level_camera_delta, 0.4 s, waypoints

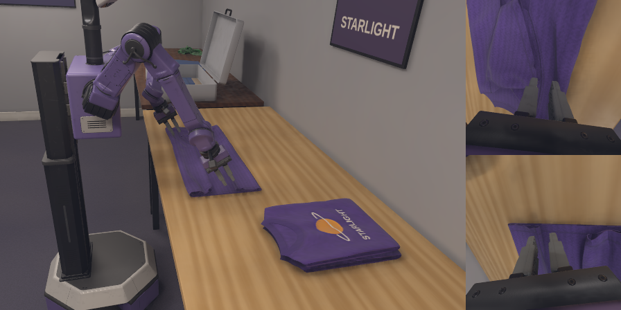R 20 639 1166, 48 87 14, -83 50 -25, 22. L -230 646 1623, 46 88 14, -85 48 -24, 22. Base. Camera 1494, 3 42 91, 100 -6 0

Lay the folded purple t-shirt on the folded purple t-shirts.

R506424491483500556500 L510427452484500554500 B500500500
